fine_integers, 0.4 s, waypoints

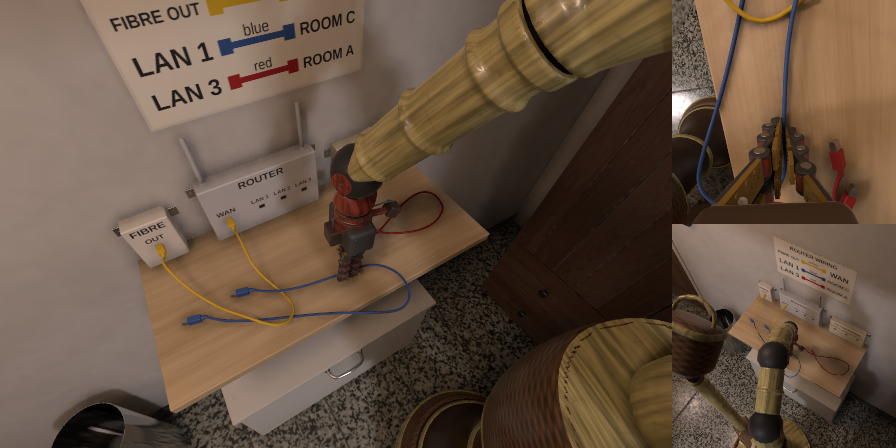R 404 395 22, -1 6 -100, 97 26 0, 3. Camera 56 468 624, 62 -9 -78, -17 -99 -1
40393,39498,2176,-18892,-24570,-587,311

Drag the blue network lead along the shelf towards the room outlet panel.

40448,39499,2196,-18907,-24591,-561,2528
